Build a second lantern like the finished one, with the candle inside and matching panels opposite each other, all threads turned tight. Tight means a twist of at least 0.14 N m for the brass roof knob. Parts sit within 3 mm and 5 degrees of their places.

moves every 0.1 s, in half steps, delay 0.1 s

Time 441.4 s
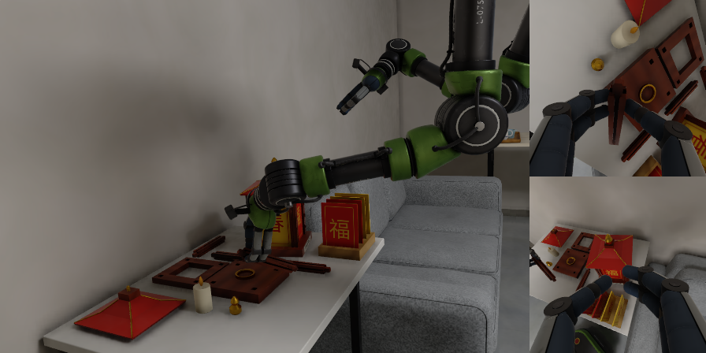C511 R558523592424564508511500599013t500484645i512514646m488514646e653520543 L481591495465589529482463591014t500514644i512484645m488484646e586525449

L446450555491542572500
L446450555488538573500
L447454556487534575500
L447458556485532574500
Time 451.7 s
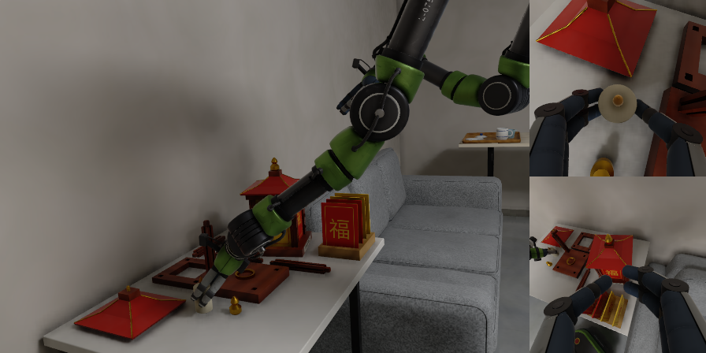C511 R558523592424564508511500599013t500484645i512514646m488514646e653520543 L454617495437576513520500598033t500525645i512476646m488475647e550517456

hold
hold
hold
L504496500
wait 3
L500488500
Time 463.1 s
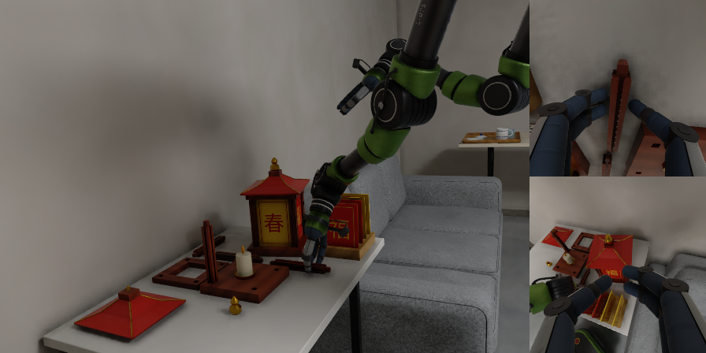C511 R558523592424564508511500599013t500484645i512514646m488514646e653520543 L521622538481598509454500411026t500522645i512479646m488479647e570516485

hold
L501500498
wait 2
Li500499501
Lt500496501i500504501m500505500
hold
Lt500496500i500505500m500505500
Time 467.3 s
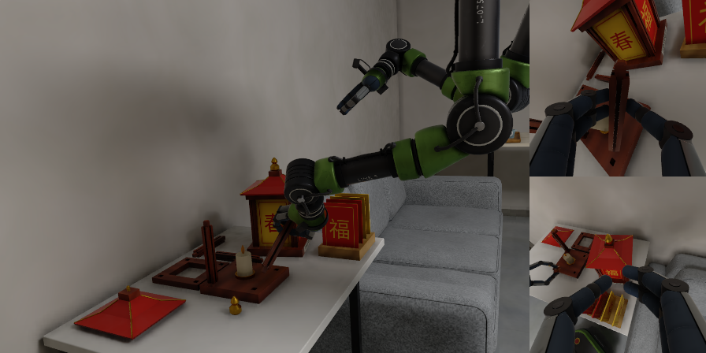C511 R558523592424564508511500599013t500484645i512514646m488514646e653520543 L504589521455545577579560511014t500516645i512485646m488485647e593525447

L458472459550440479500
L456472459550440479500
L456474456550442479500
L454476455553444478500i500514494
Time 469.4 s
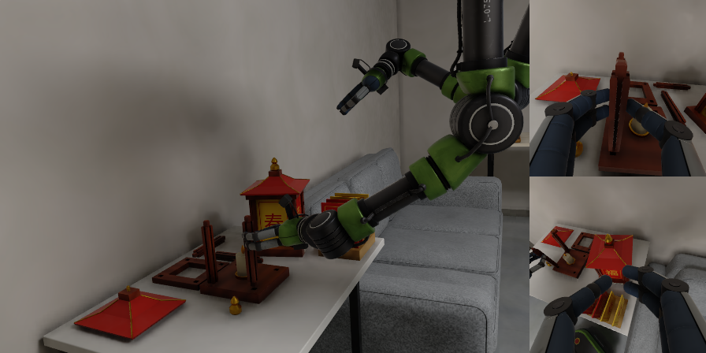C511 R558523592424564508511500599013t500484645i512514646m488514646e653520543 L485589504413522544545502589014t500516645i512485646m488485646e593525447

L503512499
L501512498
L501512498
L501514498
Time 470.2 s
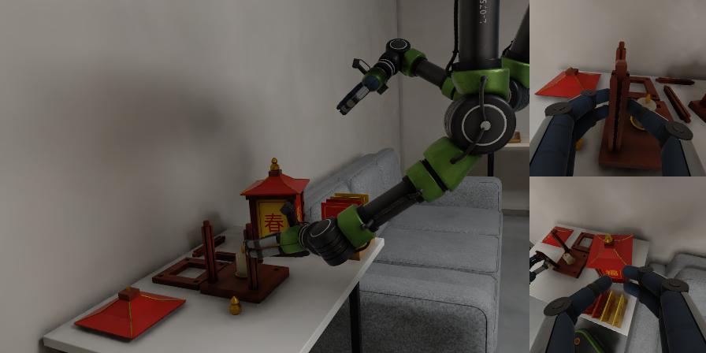C511 R558523592424564508511500599013t500484645i512514646m488514646e653520543 L485594504413522543545503589014t500516645i512485646m488485646e590525448

hold
Lt500481492i500516494m500518493
Lt500479490i500518492m500519491
Lt500476488i500519491m500521490
L501498498t500476489
Lt500477489
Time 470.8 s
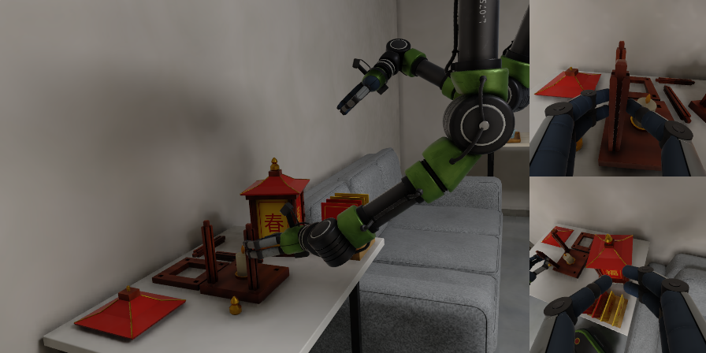C511 R558523592424564508511500599013t500484645i512514646m488514646e653520543 L485594504413522543545503589014t500516644i512485646m488485646e590525448

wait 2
Lt500480491i500517493m500518492
Lt500491497i500507498m500508497
Lt500501500i500499500m500499500
Lt500502500i500498500m500498500
Lt500503500i500497500m500497500
Lt500503500i500497500m500497500
Lt500507500i500493500m500493500
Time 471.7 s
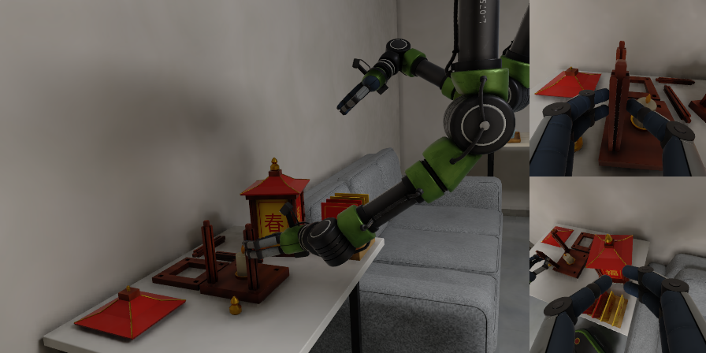C511 R558523592424564508511500599013t500484645i512514646m488514646e653520543 L485594504413522543545503589020t500519645i512482646m488482646e590525448

hold
Lm500495500
hold
hold
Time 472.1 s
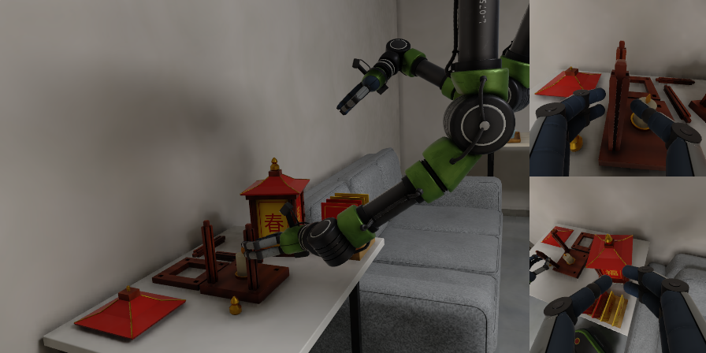C511 R558523592424564508511500599013t500484645i512514646m488514646e653520543 L485594504413522543545503589033t500525645i512476646m488476647e590525448

hold
L518494492t500499500i500501500m500502500
L536486483t500493498i500506498m500507498
L555482477504502497500t500497499i500503499m500503499
L563480484504506493500t500490497i500508498m500508498
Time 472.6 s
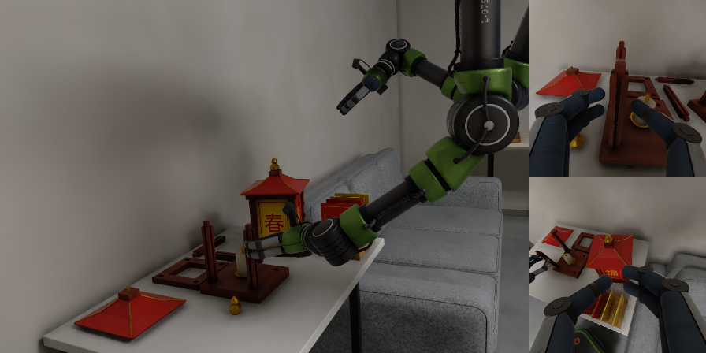C511 R557523592424564508511500599013t500484645i512514646m488514646e653520543 L488593502413523543545503589026t500522644i512478645m488479646e596525447

L565492510509518480500t500503501i500498501m500498501
L562506540508528464500t500504502m500497501
L566516572504536450500
L573518589495538441500i500498501
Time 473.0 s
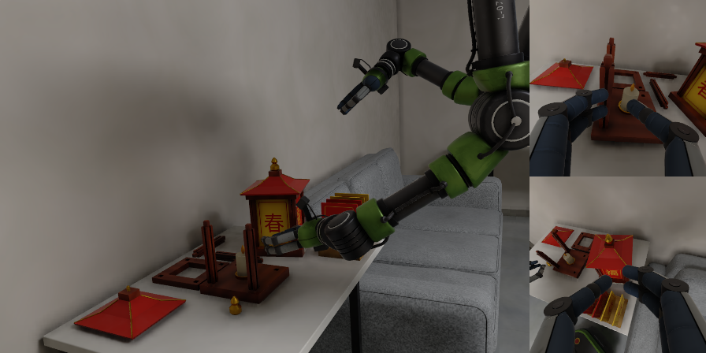C511 R558523592424564508511500599013t500484645i512514646m488514646e653520543 L499592505422532553554492584027t500523645i512478646m488479646e601524445

L581514594485534440500
L589510593474530443500
L595502585470522450500
L595496576468514458500
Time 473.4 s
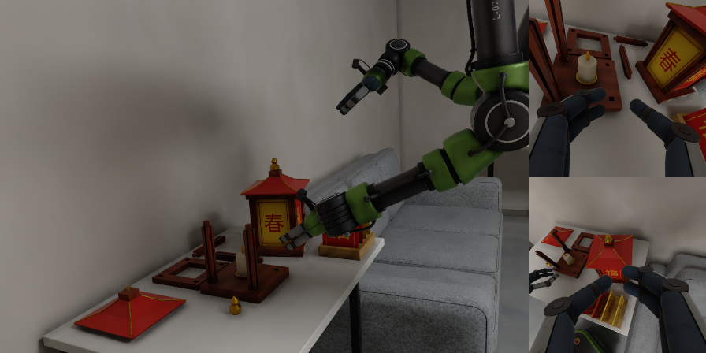C511 R557523592424564508511500599013t500484645i512514646m488514646e653520543 L513595522449560561564479574030t500524645i512477647m488477646e600524442

L590492560474506468500
L579490543480500478500
L563490527487496486500
L549490515493496492500
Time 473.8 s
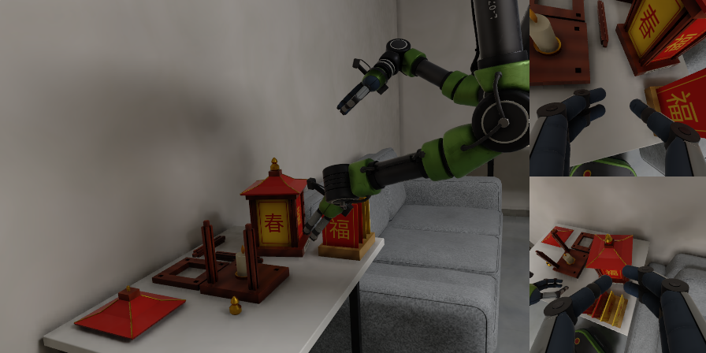C511 R558523592424564508511500599013t500484645i512514646m488514646e653520543 L528595531464577552563479575030t500524645i512477647m488477646e600524438

L530494507
hold
hold
L501498498500500500500
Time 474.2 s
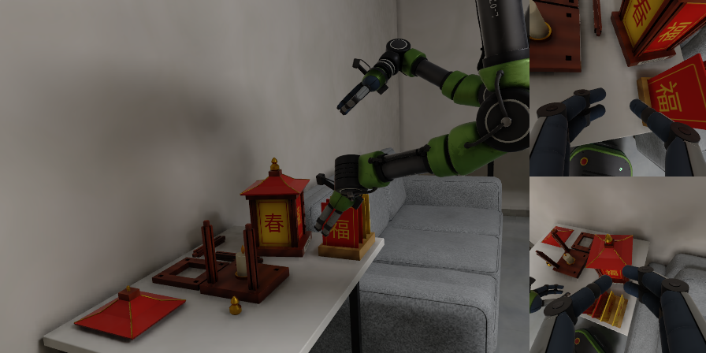C511 R558523592424564508511500599013t500484645i512514646m488514646e653520543 L533594533465579550561479576030t500524645i512477647m488477646e601524436

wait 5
L501500498
hold
hold
hold
B502501500
B508506500
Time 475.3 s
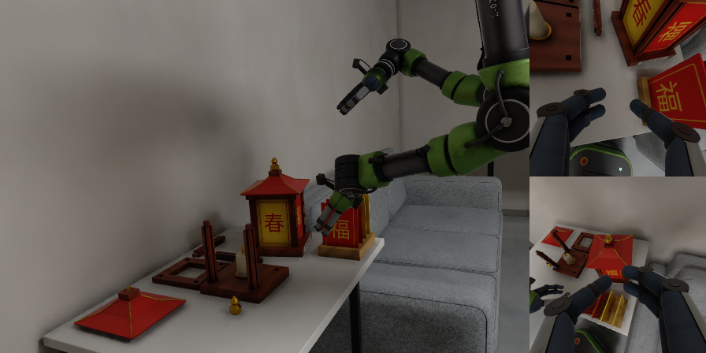C511 R558523592424564508511500599013t500484645i512514646m488514646e653520543 L533594533465579550561479576030t500524645i512477647m488477646e601524436

B518512500
B528519500
B536524501
B543529501
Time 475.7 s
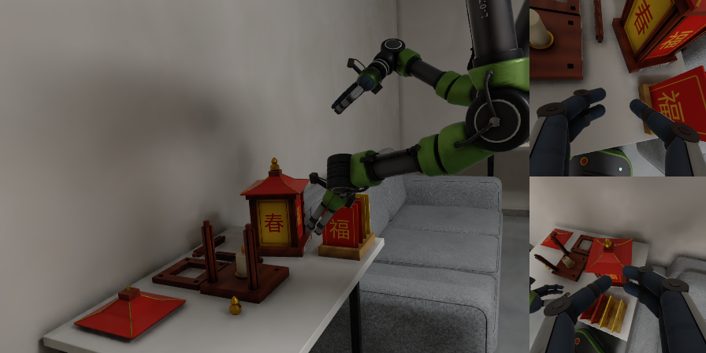C511 R549522595423564508511500599013t500484645i512514646m488514646e640520547 L524593535464579550561479576030t500524645i512477647m488477646e588524440

B548532501
B552535500
B554537500
B555538501
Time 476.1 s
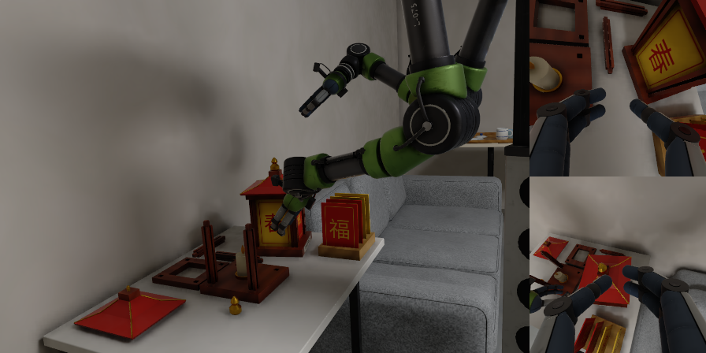C511 R523523603424564508510500599013t500484645i512514646m488514646e615520555 L498594543465579550561479576030t500524645i512477647m488477646e563524447

B554537501
B552534501
B548532500
B542528500
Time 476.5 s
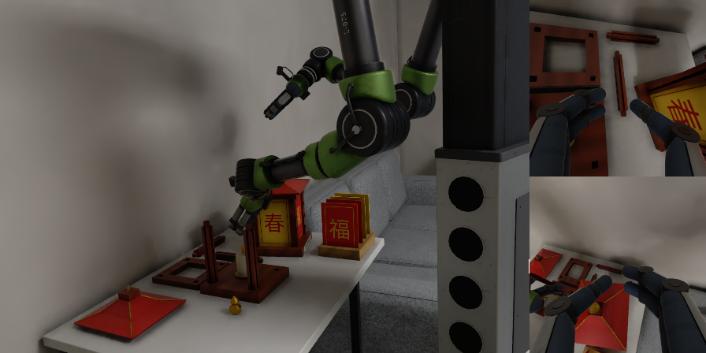C511 R496523610424565508510500599013t500484645i512514646m488514646e589520562 L471594551465579550561479577030t500524645i512477647m488477646e537524455

B534523500
B526517501
L508496498 B517512501
B508506500
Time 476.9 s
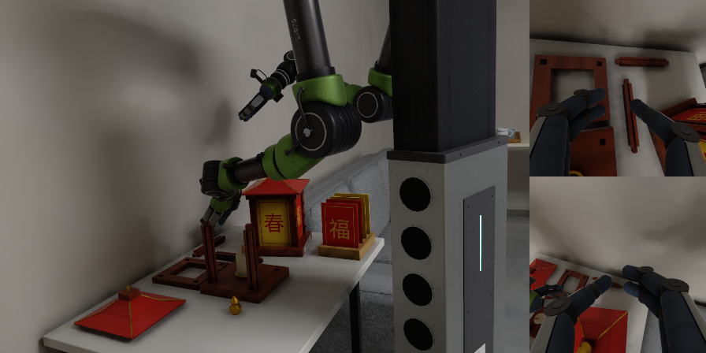C511 R479523615424565508510500599013t500484645i512514646m488514646e575520566 L455594556465579550561479577030t500524645i512477647m488477646e524523459

hold
hold
hold
hold
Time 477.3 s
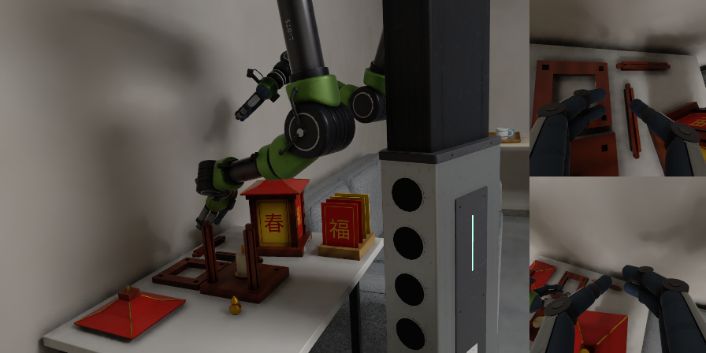C511 R480523615424564508510500599013t500484645i512514646m488514646e575520566 L455594555464579550561479577030t500524645i512477647m488477646e523524459

hold
hold
hold
hold
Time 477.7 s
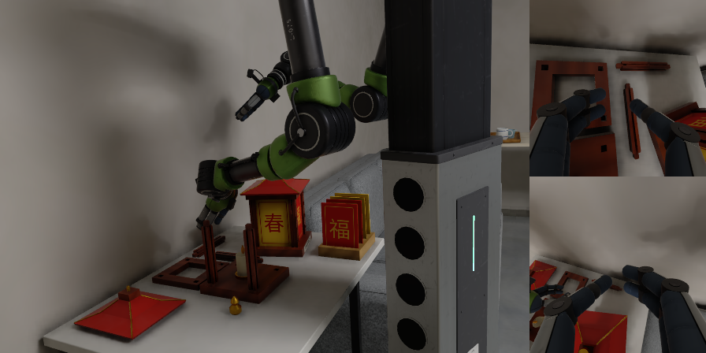C511 R479523615424564508510500599013t500484645i512514646m488514646e574520567 L454594556464579550561479577030t500524645i512477647m488477646e523524459

L504498497500500500500
hold
hold
hold
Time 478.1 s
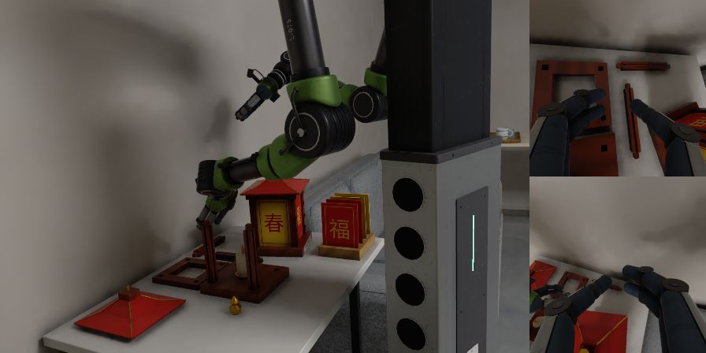C511 R479523615424564508510500599013t500484645i512514646m488514646e574520567 L455594556464579550561479577030t500524645i512477647m488477646e523524459

L500506513494500490500
L501516528484502480500
L500526547471500466500
L500532559459498458500
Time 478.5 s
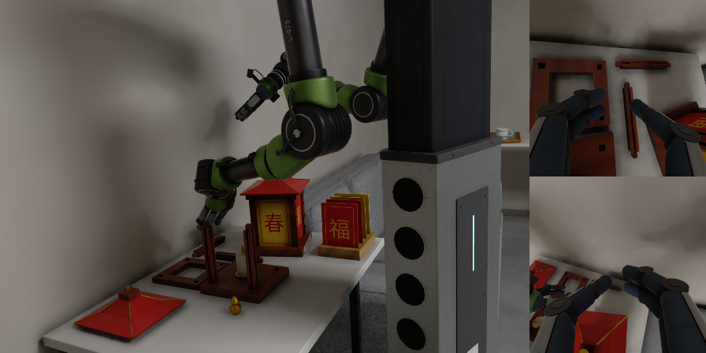C511 R479523615424564508510500599013t500484645i512514646m488514646e574520567 L455596559471584545560479577030t500524645i512477647m488477646e517525464

L500534568449494455500
L502534569443490458500
L505532559445488466500
L505530546453486477500
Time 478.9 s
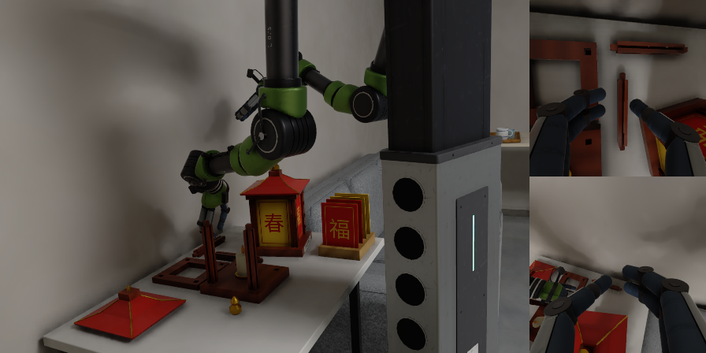C511 R479523615424564508510500599013t500484645i512514646m488514646e574520567 L455603570493598518552489584030t500524645i512477647m488477646e500524483

L506530526468490487500
L506532510
L504524500
hold
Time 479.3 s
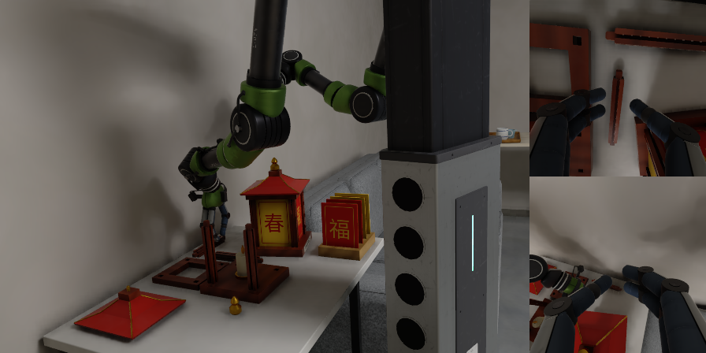C511 R479523615424564508510500599013t500484645i512514646m488514646e574520566 L456609574500600499547501588030t500524645i512477647m488477646e495522493

hold
hold
hold
hold
L501508498i500501500
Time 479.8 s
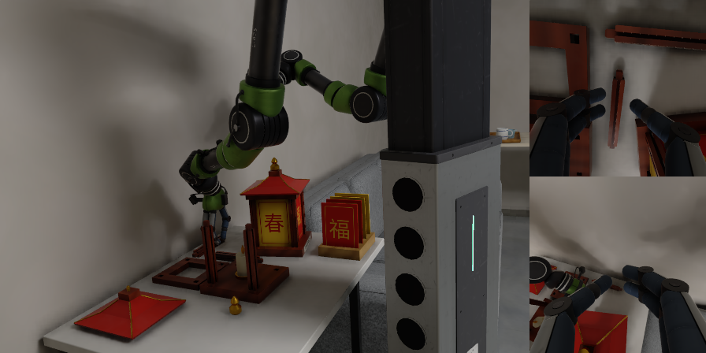C511 R479523615424564508510500599013t500484645i512514646m488514646e574520567 L456610574500600499547500588030t500524645i512477647m488477646e494522493

L501518498t500496499i500504499m500503500
L501530498t500499500i500501500m500499500
L501538498503500499500t500494498i500504499m500504499
L501542498t500501500i500499500m500500501
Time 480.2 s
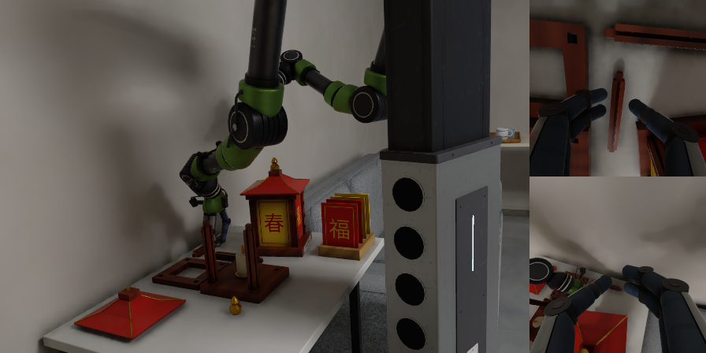C511 R479523615424564508510500599013t500484645i512514646m488514646e574520567 L456613574500600500547500588026t500522645i512479646m488478646e493521495

L501542498t500501501m500500501
L501536498
L502530496
L501522498
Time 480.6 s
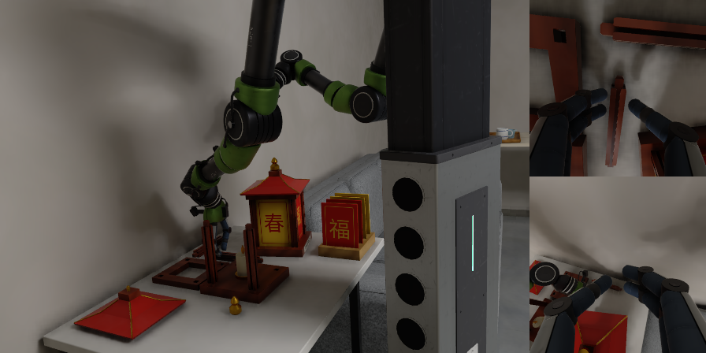C511 R479523615424564508510500599013t500484645i512514646m488514646e574520567 L456620574500600500547499588027t500522646i512478646m488478647e491520498

L501516498
hold
hold
hold
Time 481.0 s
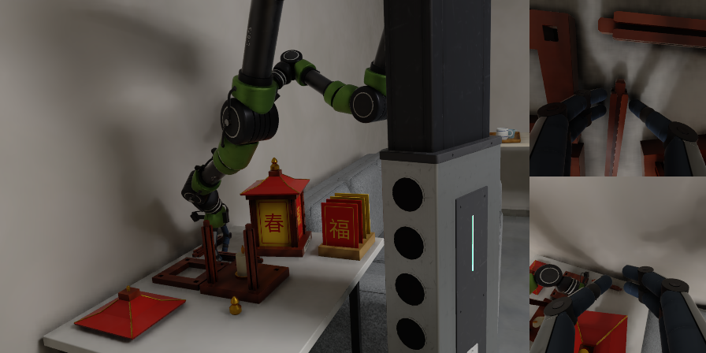C511 R479523615424564508510500599013t500484645i512514646m488514646e574520566 L456623574500600501547499588027t500523646i512478646m488479647e489519499

Lt500495500i500503501m500505500
Lt500494500i500504501
Lt500494500i500505500m500506500
Lt500494500i500506500m500506500
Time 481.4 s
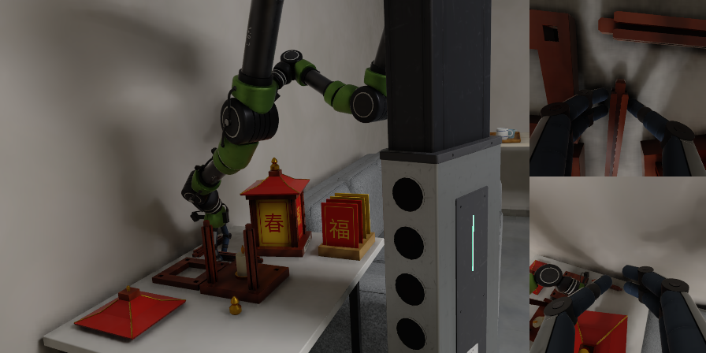C511 R479523615424564508510500599013t500484645i512514646m488514646e574520567 L456623574500600501547499588019t500518646i512481647m488482647e489519499

Lt500497500i500506500m500503500
Lt500498499i500501499m500502499
Lt500489495i500508497m500509497
Lt500479490i500515494m500516494
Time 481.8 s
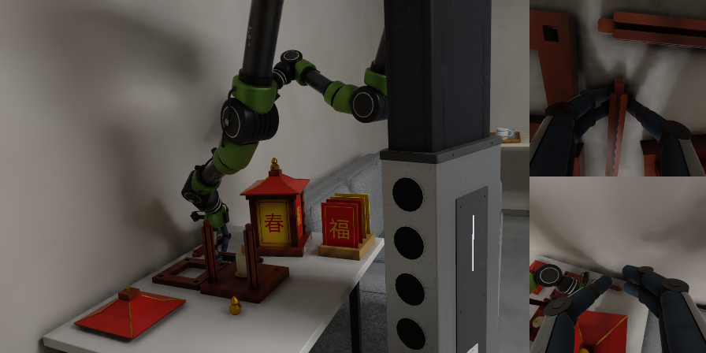C511 R479523615424564508510500599013t500484645i512514646m488514646e574520567 L456623574500600501547499588016t500516646i512483647m488484647e489519499

Lt500473486i500520491m500521491
L503500499t500475487i500520491
hold
Lt500477488i500521491
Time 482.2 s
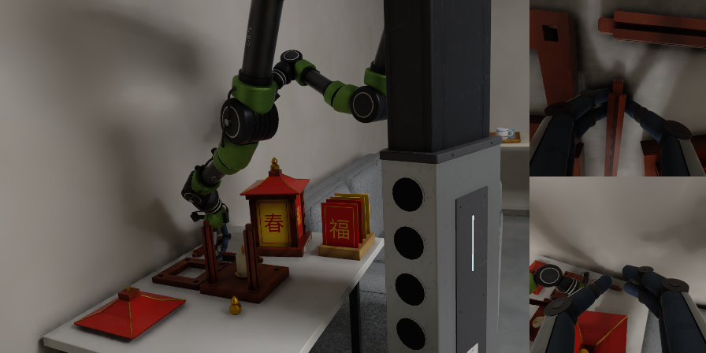C511 R479523615424564508510500599013t500484645i512514646m488514646e574520567 L456623574500600500547499588013t500514644i512484646m488484647e489519499

Lm500522490
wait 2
L503480499
L501458498
L489428494503504504500
L475408487505510507500
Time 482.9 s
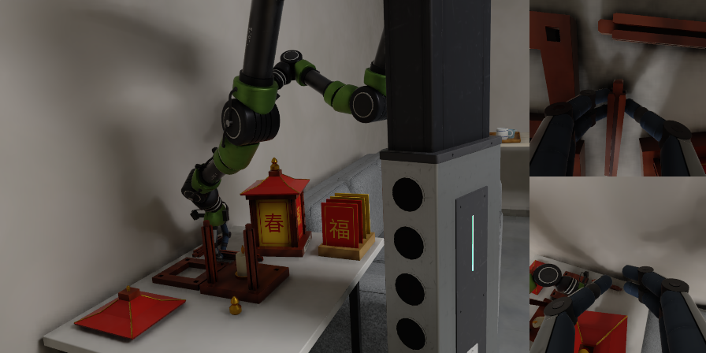C511 R479523615424564508510500599013t500484645i512514646m488514646e574520567 L456619574500600501547499588013t500514644i512484646m488484647e492521496

L459388478507528524500
L451380474510548541500
L454388471505566559500
L462404473498578572500
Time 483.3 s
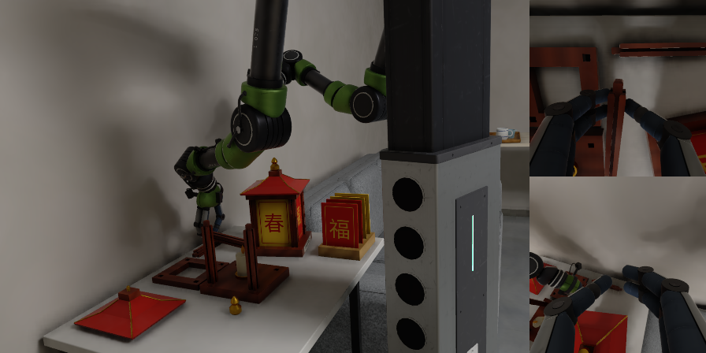C511 R479523615424564508510500599013t500484645i512514646m488514646e574520567 L448601571485599507563504578013t500514644i512484646m488484647e499524486

L476424473489582576500
L485438474483584577500
L493450471478584575500
L498456470472584573500
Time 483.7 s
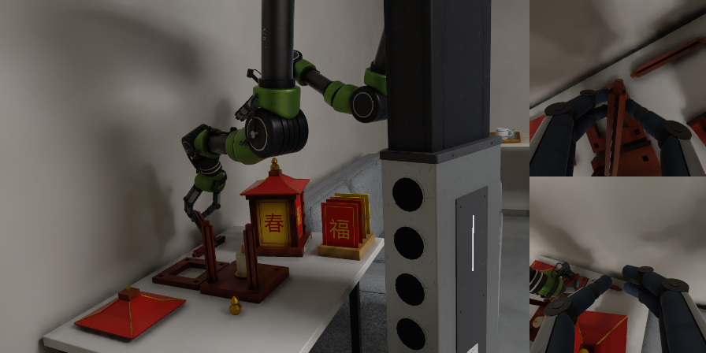C511 R479523615424564508510500599013t500484645i512514646m488514646e574520567 L443588567449584518582541540013t500514644i512484646m488484647e506525477

L504462468466584572500
L506464467460584570500
L510466464456582569500
L513468464451582567500
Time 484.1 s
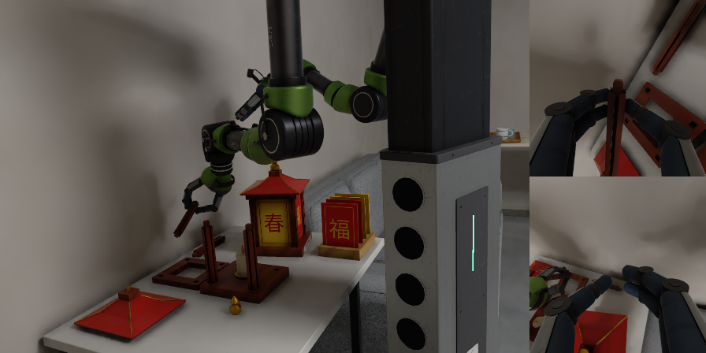C511 R479523615424564508510500599013t500484645i512514646m488514646e574520567 L443581562431563535564576489013t500514644i512484646m488484647e512525467

L515470463447580565500t500478489i500521490
L515470463444578563500
L515470463439576563500
L515470463437574562500
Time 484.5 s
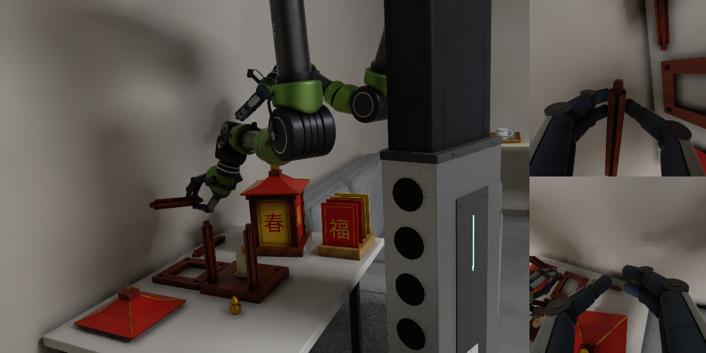C511 R479523615424564508510500599013t500484645i512514646m488514646e574520567 L445575556430550551516581444013t500514644i512484646m488484647e515524457

L517472464433572562500
L520474463431572561500
L520474463428568559500
L520476463426566558500
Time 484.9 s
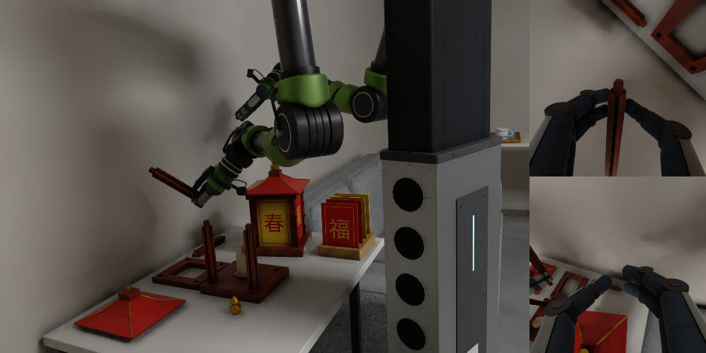C511 R479523615424564508510500599013t500484645i512514646m488514646e574520567 L448570550438549561461549422013t500514644i512484646m488484647e517522447

L521476466423564559500
L520478467422562560500
L521478470420560559500
L521482470420558561500
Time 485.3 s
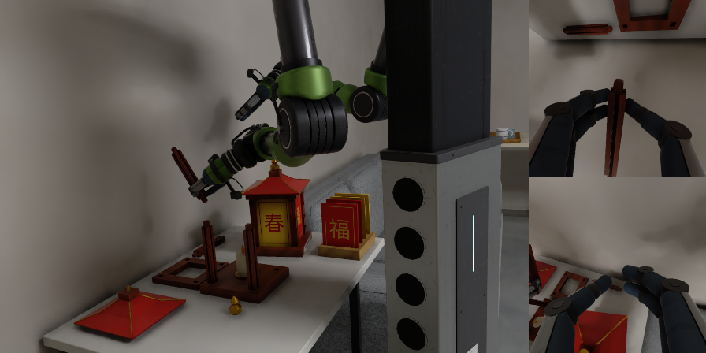C511 R479523615424564508510500599013t500484645i512514646m488514646e574520567 L451567545443556560425494435013t500514644i512484646m488484647e517519439

L521482473420554561500
L523486474420552561500
L524488477419550563500
L525492479418550565500
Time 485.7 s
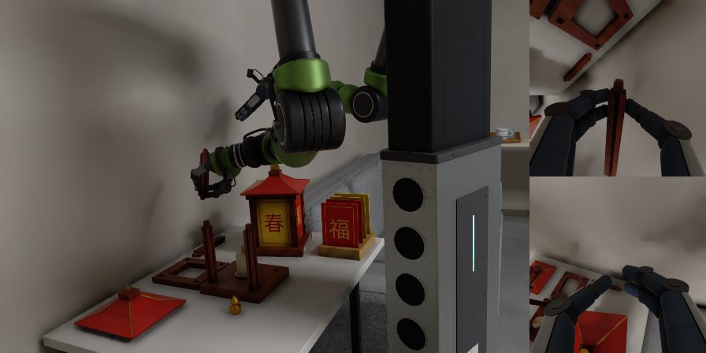C511 R479523615424564508510500599013t500484645i512514646m488514646e574520567 L455564540440563550421443477013t500514644i512484646m488484647e514517433

L525494484418548565500
L525498486418548567500
L525502491420546568500
L528506495421544571500
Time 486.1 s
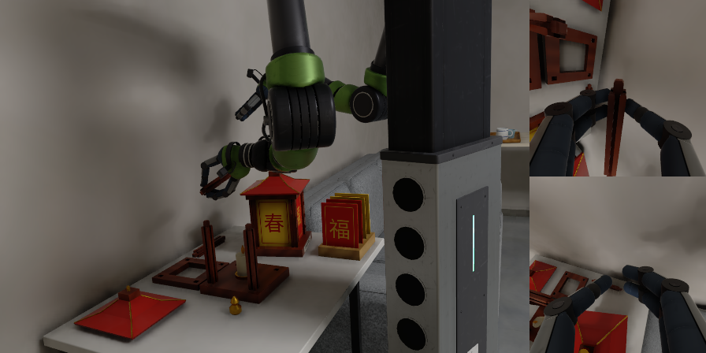C511 R479523615424564508510500599013t500484645i512514646m488514646e574520567 L459563537429559538450419532013t500514644i512484646m488484647e510515429

L530510500422542574500
L531516505424542575500
L535524512426540578500
L536530517428538579500
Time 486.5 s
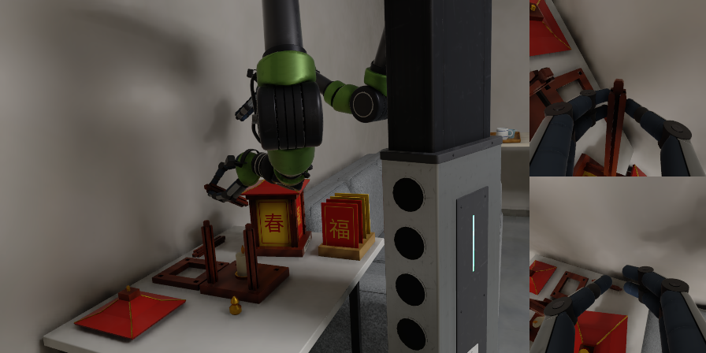C511 R479523615424564508510500599013t500484645i512514646m488514646e574520567 L463565537415541534498433575013t500514644i512484646m488484647e506515429

L541538522431536581500
L540544526436534581500
L538554527445530573500t500478490i500521490
L532562524457524559500
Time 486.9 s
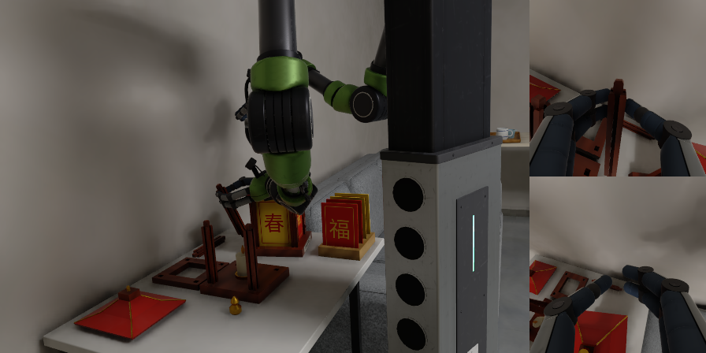C511 R479523615424564508510500599013t500484645i512514646m488514646e574520567 L469571541410512542538477590013t500514644i512484646m488484647e504518435

L521562516473514538500
L511554506
L504534500497502505500
hold
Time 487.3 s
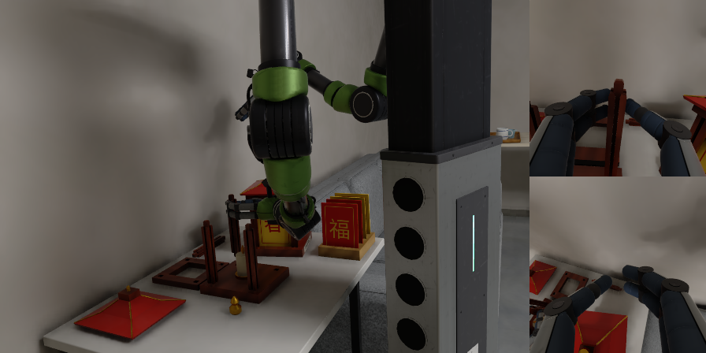C511 R479523615424564508510500599013t500484645i512514646m488514646e574520567 L472581544412500548548501588013t500515645i512484646m488484646e505520442

L501504498
hold
hold
hold
L503500499
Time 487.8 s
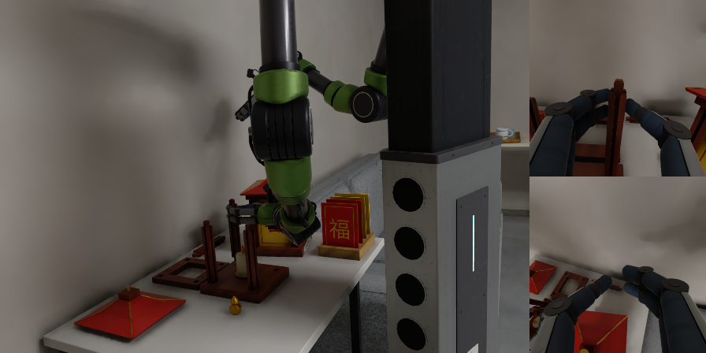C511 R479523615424564508510500599013t500484645i512514646m488514646e574520567 L472582544412500548548500588013t500515645i512484646m488484646e505521442

L502504501498496499500
L501506503496494498500
L499506502497492496500
L499508502499492497500
L500510500
